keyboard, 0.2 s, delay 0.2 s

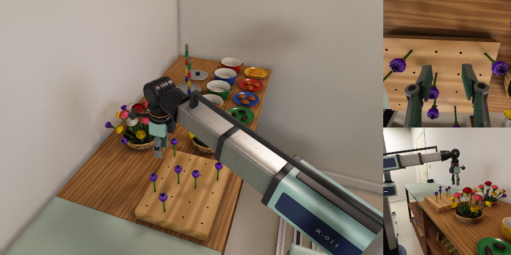R -97 653 679, -5 100 1, 25 0 97, 42. Camera 773, 1 64 77, 100 -1 0

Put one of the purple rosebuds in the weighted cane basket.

> a4 f18 s15 j1
